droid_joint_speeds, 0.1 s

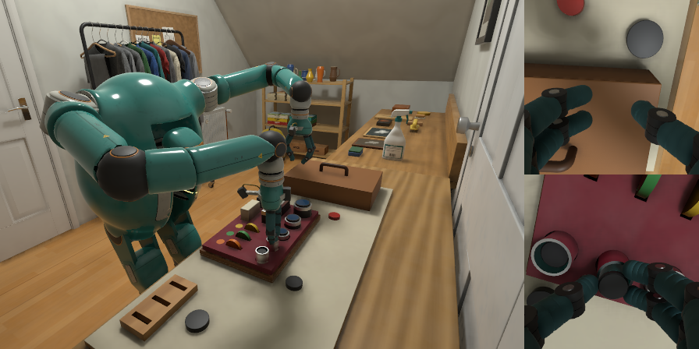R joints 83 36 -68 90 80 -89 -44, 476 -50 88, 0 2 -100, -40 92 2, 18, tips 0 -19 145, 12 17 146, -12 16 146. L joints 81 91 -71 120 -83 81 -131, 382 328 166, 0 0 -100, -100 -1 0, 30, tips 0 24 145, 12 -23 147, -12 -23 147. Torso joints 475. Base. Camera 775 -608 508, -47 80 -37, 87 50 -2

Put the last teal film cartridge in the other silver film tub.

[0.07, 0.07, 0.08, -0.30, 0.10, -0.06, -0.27, 0.80, 0.000, -0.017, 0.011, 0.000, 0.016, 0.001, 0.000, 0.016, 0.001, 0.00, 0.00, 0.00, 0.00, 0.00, 0.00, 0.00, 0.76, 0.000, 0.000, 0.000, 0.000, 0.000, 0.000, 0.000, 0.000, 0.000, 0.000, 0.000, 0.000, 0.00]
